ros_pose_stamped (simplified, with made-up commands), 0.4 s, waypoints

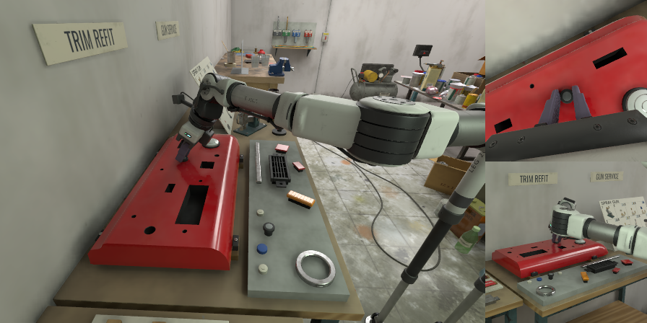R 964 -105 937, 49 -9 -87, -18 -98 0, 23. Base. Camera 752 481 1275, 6 -86 -51, -100 -8 3
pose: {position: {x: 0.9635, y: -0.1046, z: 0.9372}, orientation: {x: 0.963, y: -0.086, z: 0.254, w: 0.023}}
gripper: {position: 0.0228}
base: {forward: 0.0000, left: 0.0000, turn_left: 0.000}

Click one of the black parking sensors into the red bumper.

pose: {position: {x: 0.9638, y: -0.1046, z: 0.9191}, orientation: {x: 0.967, y: -0.093, z: 0.238, w: 0.022}}
gripper: {position: 0.0004}
